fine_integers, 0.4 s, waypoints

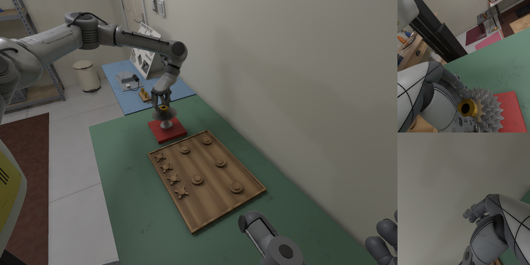R 535 -232 507, 14 99 -3, 94 -14 -31, 104, tips 9 -10 133, 25 112 135, 7 113 135, -11 113 131. L 462 543 136, 0 -1 -100, 79 61 0, 30, tips 15 -27 134, 26 -72 135, 6 -74 135, -12 -47 60. Base. Camera 428 -277 654, 17 75 -64, 97 -25 -3
53525,-23248,50683,-14497,-9056,-10676,10370,876,-996,13308,2490,11224,13492,653,11268,13534,-1139,11308,13135,46171,54255,13635,13880,28102,-68,3006,1467,-2670,13385,2626,-7209,13541,635,-7384,13526,-1156,-4689,6025,0,0,0

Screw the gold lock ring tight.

53527,-23247,50733,-14485,-9067,-10691,10370,876,-993,13308,2491,11222,13493,654,11266,13535,-1140,11305,13136,46328,54246,13756,21058,23299,0,1527,1563,-5451,12490,2322,-5614,13043,618,-6021,13072,-1159,-4696,6027,-1,-5,-2
